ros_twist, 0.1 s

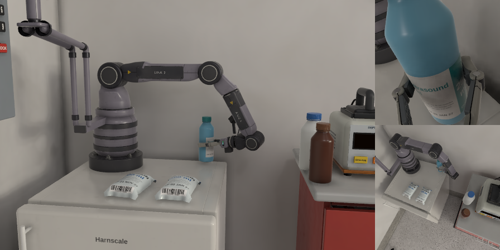R 337 53 86, -91 39 -17, 40 92 0, 54. Camera 484 -1396 406, -15 97 -17, 99 15 0

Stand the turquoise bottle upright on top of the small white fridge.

twist: {linear: {x: 0.000, y: 0.001, z: -0.047}, angular: {x: 0.00, y: 0.00, z: 0.00}}
gripper: {position: 0.045}
